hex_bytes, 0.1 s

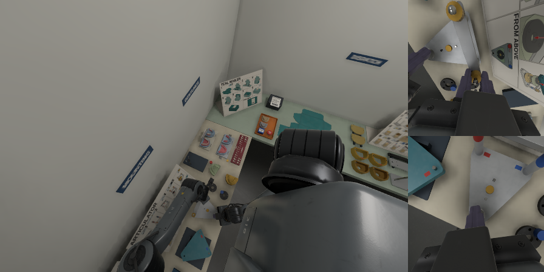R 74 976 -32, -40 91 -7, -15 0 99, 0. L -14 907 74, 1 100 0, -64 0 77, 21. Base. Camera 1018, 0 88 48, 100 0 0

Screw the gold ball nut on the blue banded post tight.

800800800800800800FED8018007FA8007FFAA5FFF800800800
